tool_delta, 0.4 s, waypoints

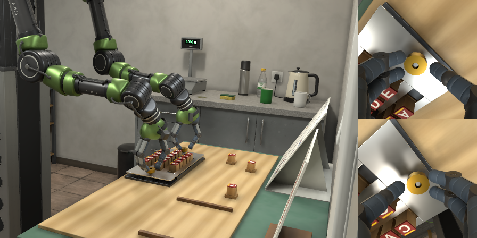R -68 382 1154, -4 100 -4, -81 -5 -58, 29, tips 0 -24 145, 12 22 146, -12 22 147. L 41 382 1414, -4 100 -2, 96 5 29, 29, tips 0 24 144, 12 -22 146, -12 -23 146. Base. Camera 442, 1 19 98, 100 -5 0

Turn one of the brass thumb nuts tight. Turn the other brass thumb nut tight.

R497501498503505368506t500498500i500504500m500504500 L502498497498495369505t500502501i500497501m500497501 B500500500
